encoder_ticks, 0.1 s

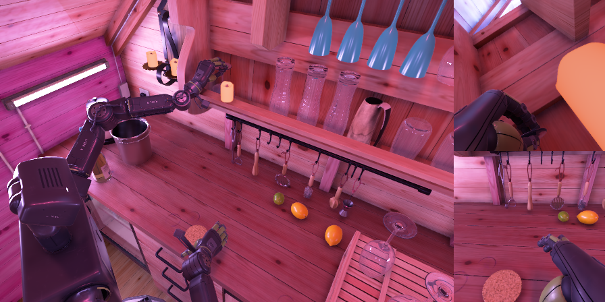R joints 82 58 -88 134 -128 44 -90, 395 -43 104, -9 61 -79, 97 22 6, 96, tips 15 -35 107, 21 129 108, 4 129 109, -12 128 107, -30 122 86. L joints -52 140 54 69 -8 -41 118, 737 366 507, 95 25 -20, -19 -5 -98, 0, tips 15 -41 124, 24 -56 125, 7 -56 125, -10 -40 63, -21 -39 57. Torso joints 357. Camera 190 -561 1001, 39 64 -66, 85 -52 0
2979,2703,1046,3576,591,2544,1024,96,15,-35,107,21,129,108,4,129,109,-12,128,107,-30,122,86,1458,3641,2666,2829,1956,1583,3393,0,15,-41,124,24,-56,125,7,-56,125,-10,-40,63,-21,-39,57,357

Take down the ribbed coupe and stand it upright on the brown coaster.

2996,2694,1047,3563,642,2549,1012,96,16,-32,111,21,123,113,4,124,113,-12,122,111,-30,121,88,1452,3638,2672,2830,1929,1575,3409,0,20,-74,107,20,-39,118,5,-39,116,-10,-40,60,-21,-39,55,357
